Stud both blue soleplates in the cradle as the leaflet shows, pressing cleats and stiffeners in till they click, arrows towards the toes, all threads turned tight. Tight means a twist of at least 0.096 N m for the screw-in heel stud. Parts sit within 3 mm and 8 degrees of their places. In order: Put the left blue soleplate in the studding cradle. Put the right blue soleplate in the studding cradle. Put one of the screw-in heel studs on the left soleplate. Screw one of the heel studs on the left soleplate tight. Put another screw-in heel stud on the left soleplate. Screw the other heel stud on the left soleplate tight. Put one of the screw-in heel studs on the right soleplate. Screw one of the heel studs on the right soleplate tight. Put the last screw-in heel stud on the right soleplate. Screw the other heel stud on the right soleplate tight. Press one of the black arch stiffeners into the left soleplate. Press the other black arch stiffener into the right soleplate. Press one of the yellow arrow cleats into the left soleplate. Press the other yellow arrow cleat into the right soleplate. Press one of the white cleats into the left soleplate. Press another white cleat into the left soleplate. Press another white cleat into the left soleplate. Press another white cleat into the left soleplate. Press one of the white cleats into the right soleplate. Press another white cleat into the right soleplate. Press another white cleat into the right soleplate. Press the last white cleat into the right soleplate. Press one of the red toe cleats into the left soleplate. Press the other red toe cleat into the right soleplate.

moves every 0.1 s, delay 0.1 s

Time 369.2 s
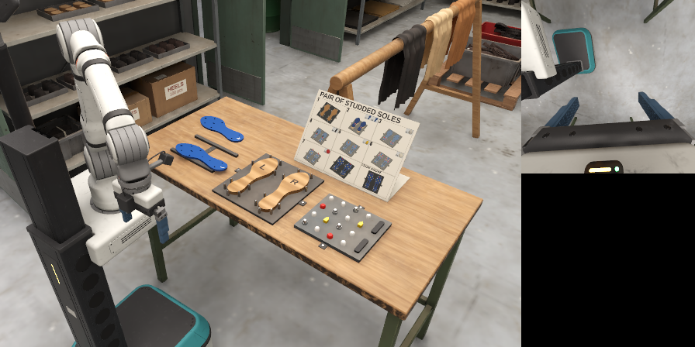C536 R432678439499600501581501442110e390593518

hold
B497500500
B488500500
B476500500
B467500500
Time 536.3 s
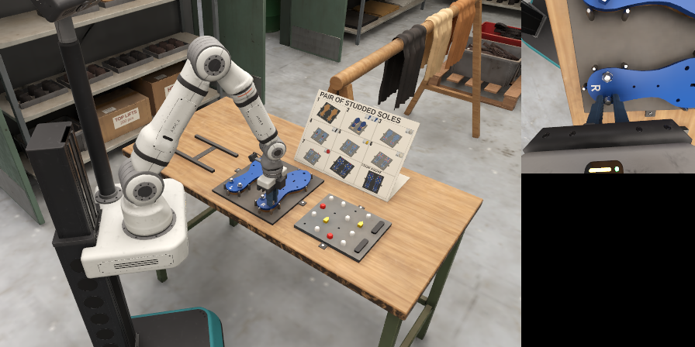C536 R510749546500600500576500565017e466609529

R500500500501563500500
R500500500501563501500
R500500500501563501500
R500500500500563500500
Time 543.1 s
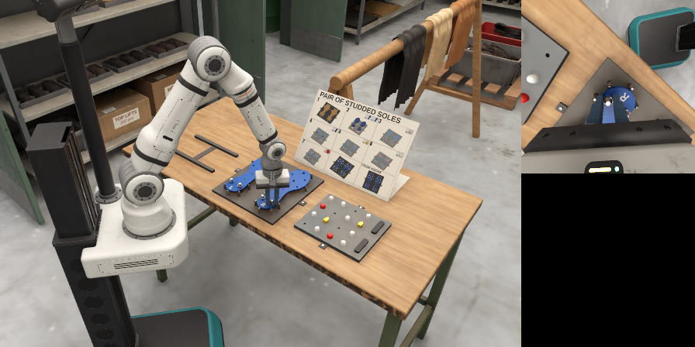C536 R510749546500600500400500501017e466609529

R500500501501529500500
R500500501500521500500
R500500501500515500500
R500500501500508500500
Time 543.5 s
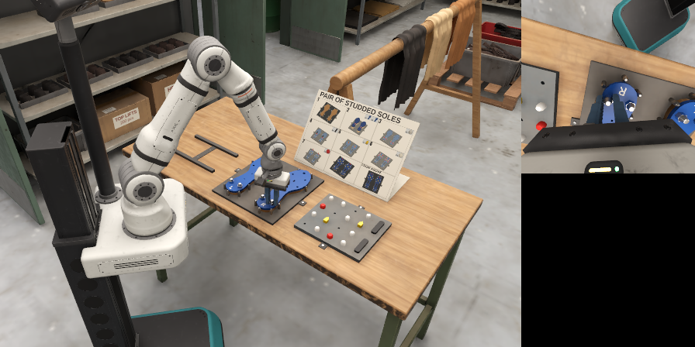C536 R510749546500600500407500538017e466609529

hold
hold
R500500501501507500500
R500500501501513500500
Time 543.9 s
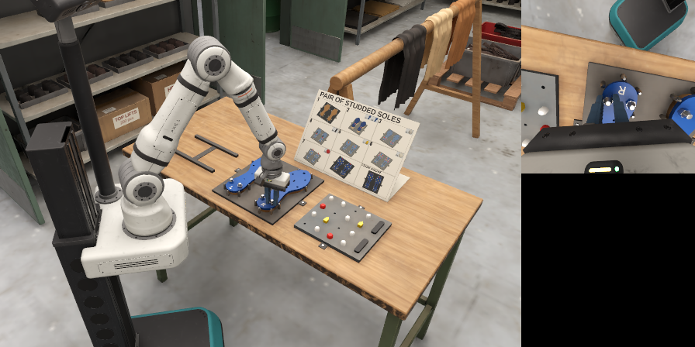C536 R510749546500600500410500545017e466609529

R500500501500515500500
R500500500500512500500
hold
hold
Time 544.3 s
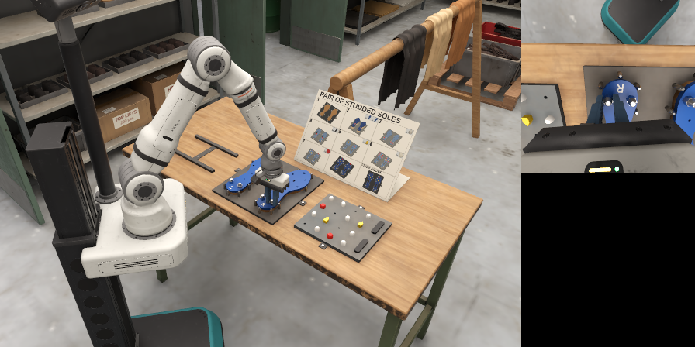C536 R510749546500600500418500558017e466609529

hold
R500500500500501500510
R500500500500501500508
hold
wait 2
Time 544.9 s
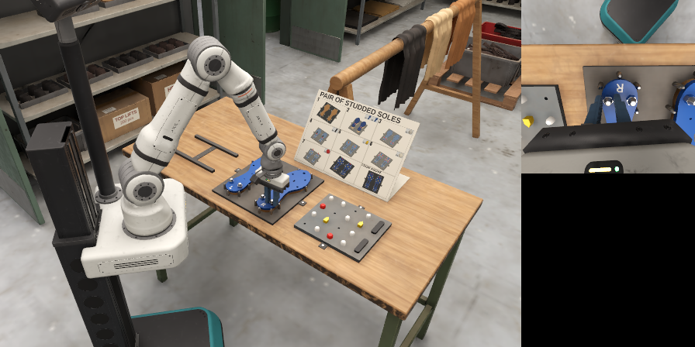C536 R510749546500600500419500559025e466609529

hold
R500496500
R501489500
R506481499500493500504
R514475496500481500500
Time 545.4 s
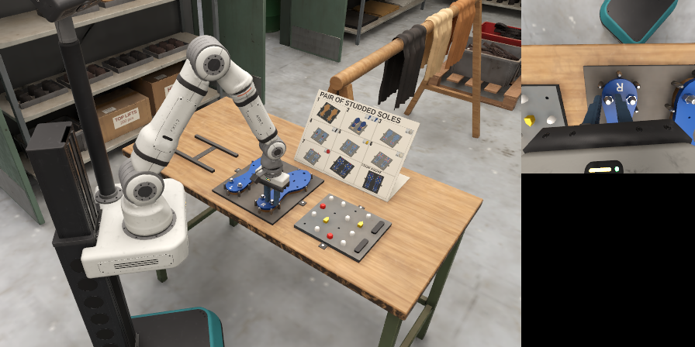C536 R510746546500600500419500558025e464607528

R527478492500467500500
R542486488500455500500
R553496485500448500500
R558500484499445500500
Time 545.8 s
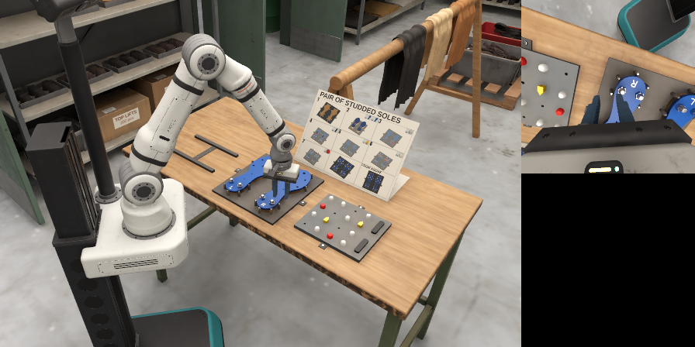C536 R523739542500600500401500513029e468609524

R558501483499445500500
R558501483499445499500
R559502483500445499500
R559502483500445499500
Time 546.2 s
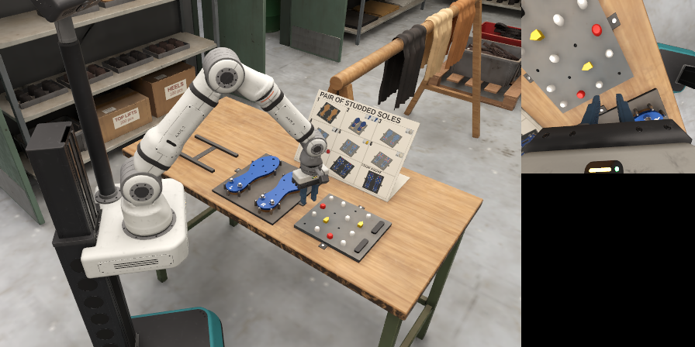C536 R546740535500600500419500441029e481618521

R558502484500445499500
R558502484499445499500
R558502483499445499500
R558501483499445499500
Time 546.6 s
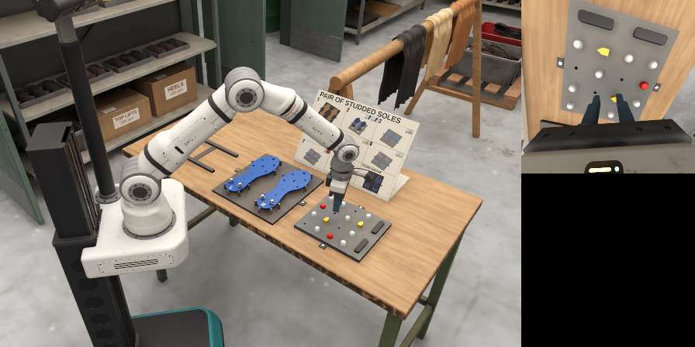C536 R567740529500600501473500404029e491628518

R555502484500445499500
R550504486500445499500
R541508489500452499500
R530512492499463499500
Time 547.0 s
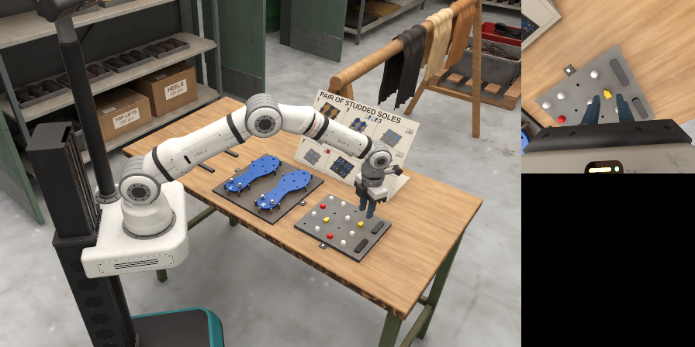C536 R591742521499600501555501416029e505651514

R518513495499477499500
R508510498500489499500
R503506499
R500502500
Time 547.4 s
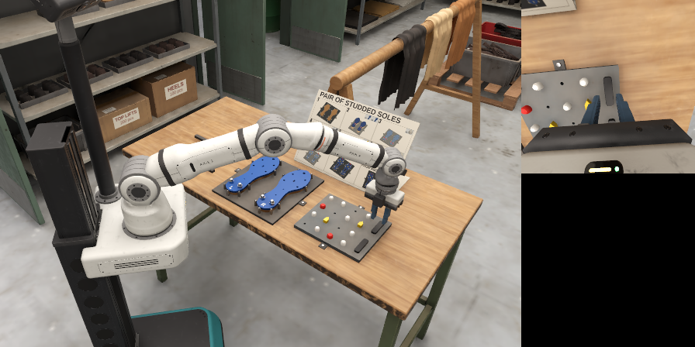C536 R597746520500600500576500435029e508659514

hold
hold
hold
hold
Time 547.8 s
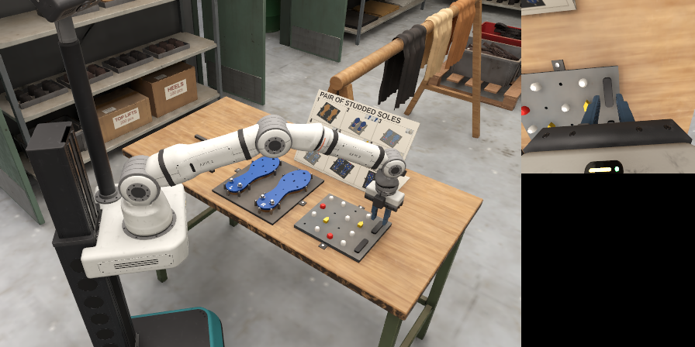C536 R597747520500600500576500435029e508659514

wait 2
R500506500
R500513500
R500517500
R500515500
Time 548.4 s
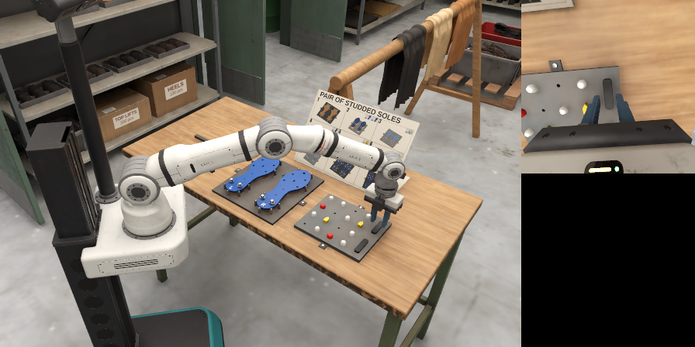C536 R597750520500600500576500435029e509661514

R500511500
R500508500
hold
hold
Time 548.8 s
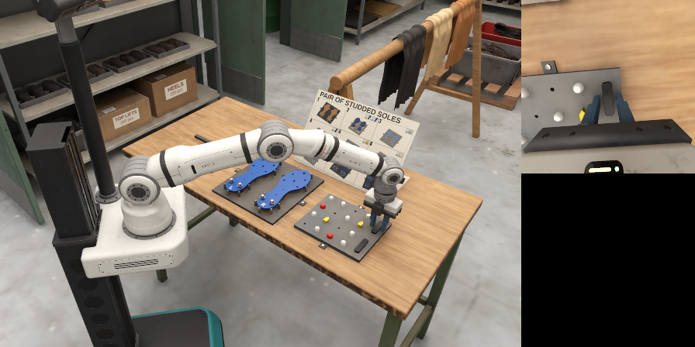C536 R597755520500600500576500435029e510664514

hold
R499499499500500500471
hold
R500500500
hold
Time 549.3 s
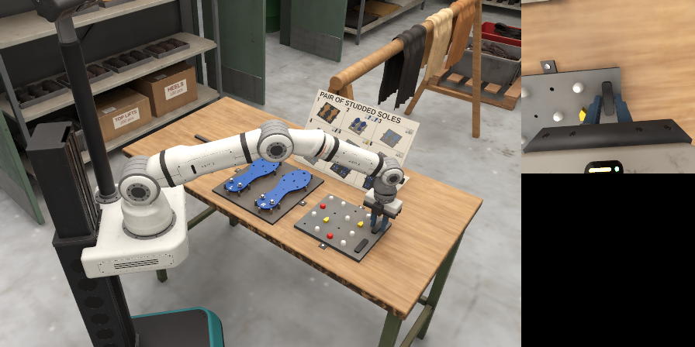C536 R597755519500600500576500435018e510663514

hold
hold
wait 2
R500496500
R500490500
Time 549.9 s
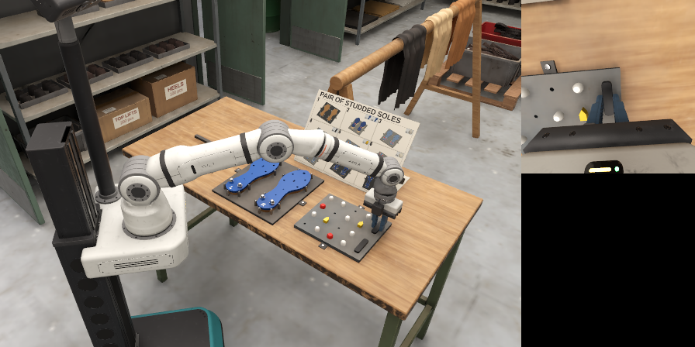C536 R597755520500600500576500435017e510664514

R499479500
R497471501
R488464507
R476462514
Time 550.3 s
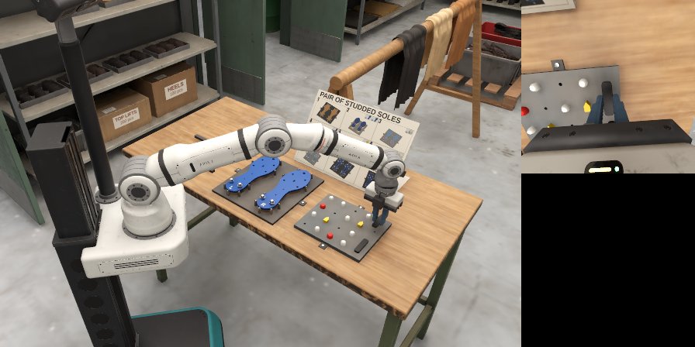C536 R597746520500600501576500435017e508659514

R459472525
R445485533
R438496537500501501500
R437497538
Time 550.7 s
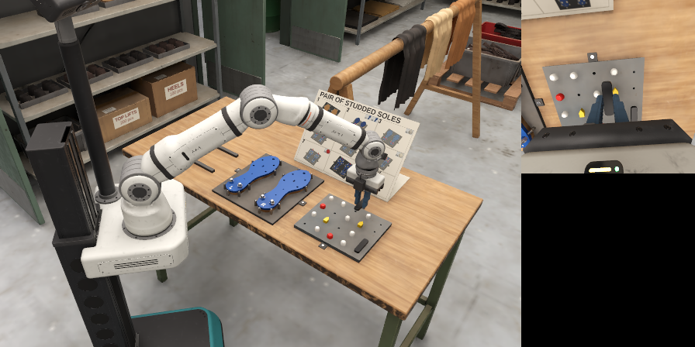C536 R576737533501600500576500435017e494634520

R437498537
R437498538
R437499538
R437498538
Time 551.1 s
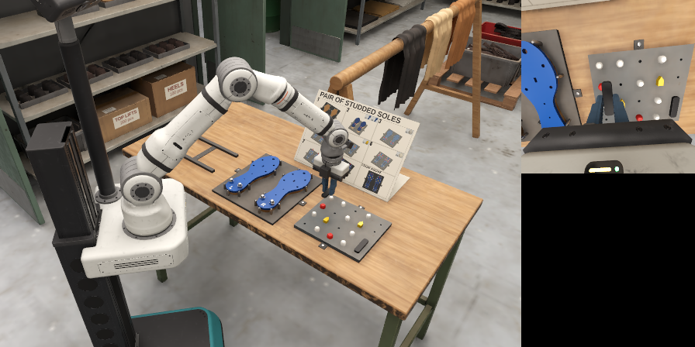C536 R555736546501600500575500434017e484622526

R437498538
R437498538
R438498538
R438498538
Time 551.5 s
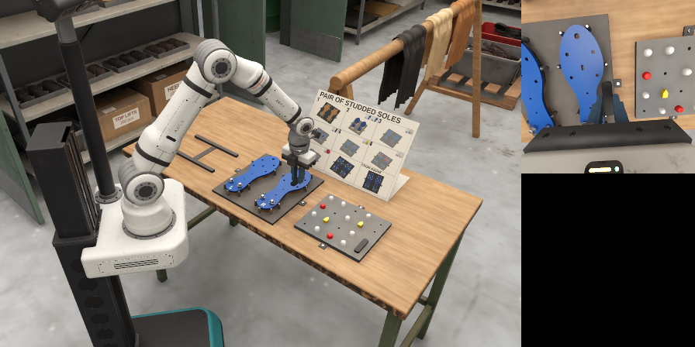C536 R527735564501600500575499434017e466611534

R438498538
R438499537
R443499535
R450500531
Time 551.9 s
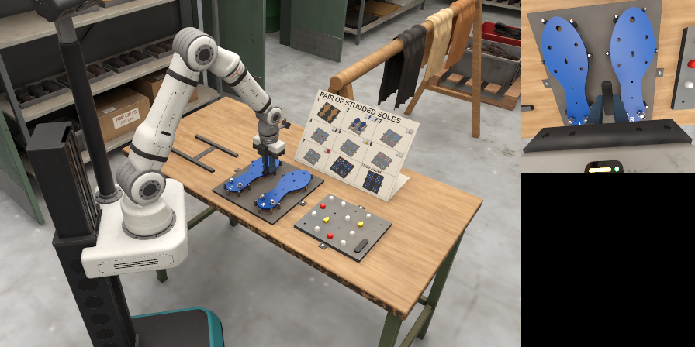C536 R502734578501600500575499434017e454606540

R460502525
R470506519
R483507512
R492508506
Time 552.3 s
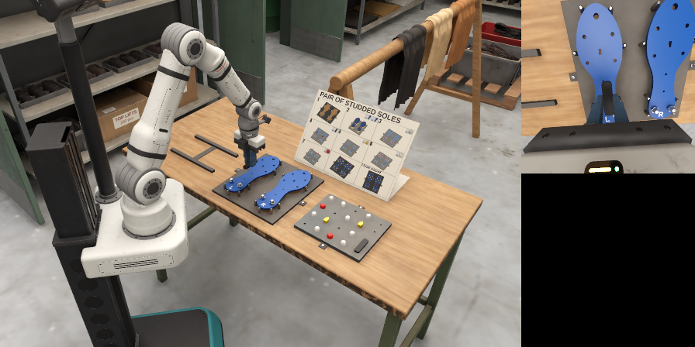C536 R490736587500600500575500434017e448605544

hold
hold
R500500500
hold
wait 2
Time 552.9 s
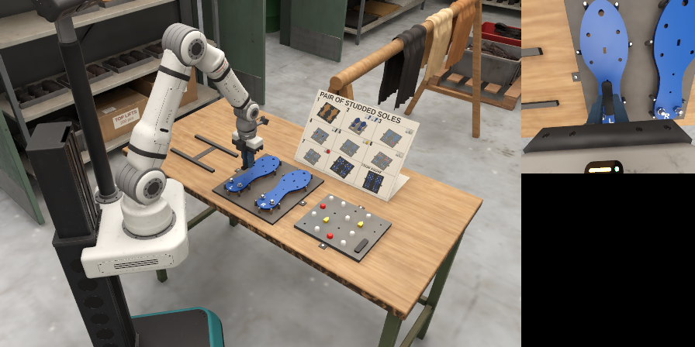C536 R489738587500600500575500434017e449606545

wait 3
R500505500
R500510499
R499514499
R500514499
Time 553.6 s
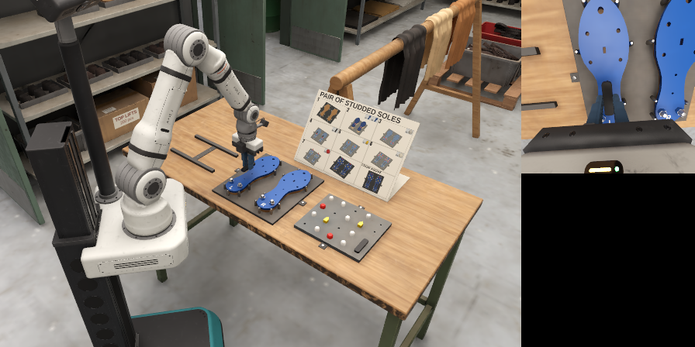C536 R489741587500600500575500434017e450607546

R500513500
R500512500
R500511500
R500510500
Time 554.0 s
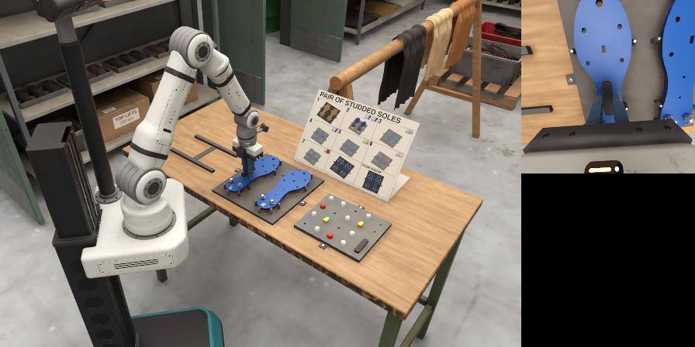C536 R489746587500600500575500434017e453610549

R500508500
R500507500
R499506500
R500507500
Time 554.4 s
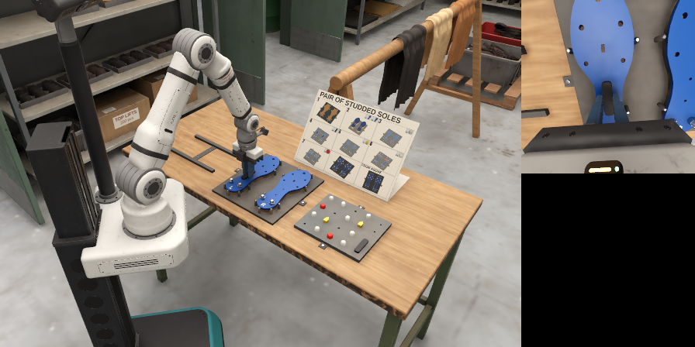C536 R489749587500600500575500434017e454611550

R500508500
R500510500
R500510500
R500510500
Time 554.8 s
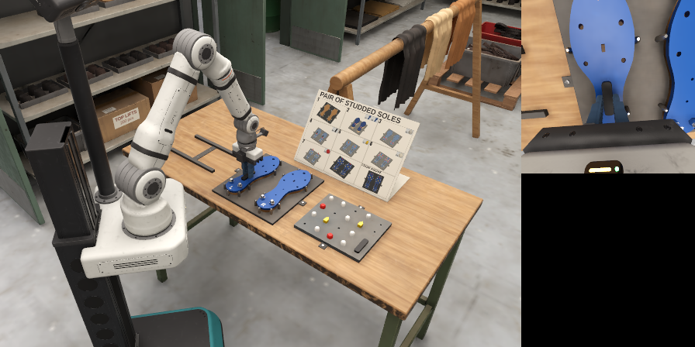C536 R489749587500600500575500434017e455611551

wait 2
R500505500
R500501500500500500510
R500500500500500500508
hold
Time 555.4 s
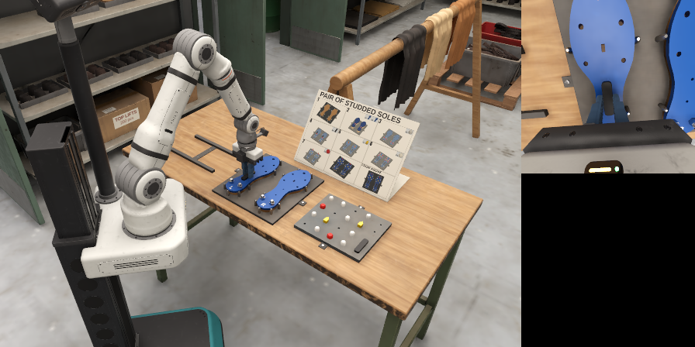C536 R489749587500600500575500434017e454611551

hold
R500499500
R500491499
R503482497500500500504
